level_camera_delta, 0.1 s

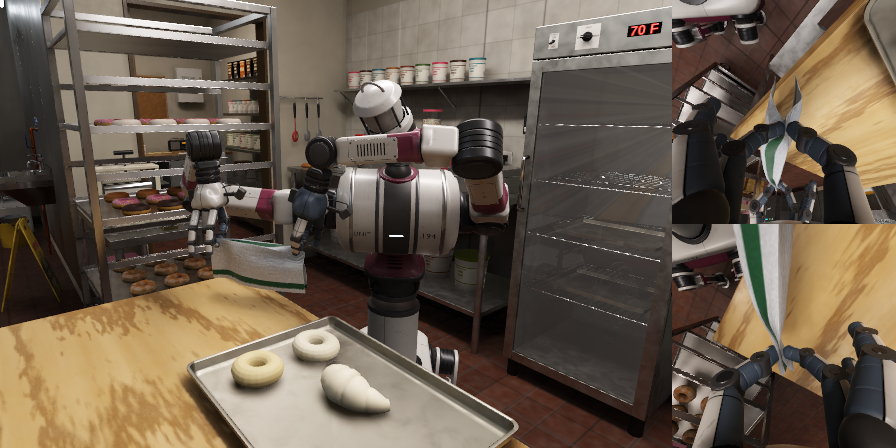R -293 307 1052, 9 100 -5, -26 -2 -97, 0, tips 0 -12 143, 23 78 145, 0 6 144, -23 78 145. L -88 307 1000, -28 96 7, -25 0 -97, 0, tips 0 12 144, 23 -77 146, 0 -6 144, -23 -77 145. Camera 1350, 0 24 97, 100 0 0

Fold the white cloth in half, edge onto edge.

R502493505500499499499t500519490i500500500m500473484r500500500 L502493505500500500500t500492496i500500500m500509495r500499500
